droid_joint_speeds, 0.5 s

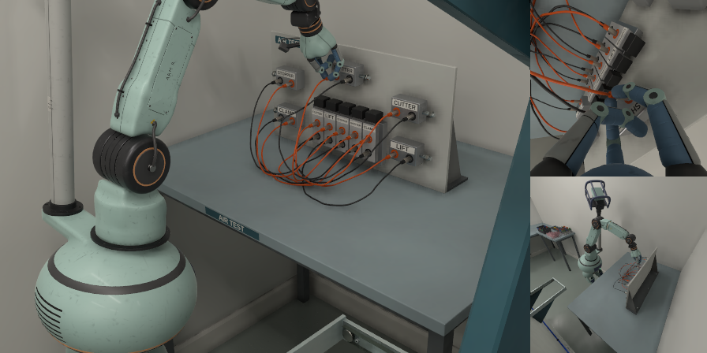R joints -5 16 85 -3 44 5, 607 47 263, 45 1 -89, 89 3 45, 19, tips 0 28 102, 9 -8 139, -9 -8 139. Torso joints 249. Base. Camera -644 -1115 778, 59 68 -43, 74 -67 -4

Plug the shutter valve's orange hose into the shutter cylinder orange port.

[0.00, -0.02, 0.02, 0.00, 0.04, 0.00, 0.99, 0.000, -0.002, -0.001, 0.000, 0.000, 0.000, 0.000, 0.000, 0.000, 0.000, 0.000, 0.000, 0.000]
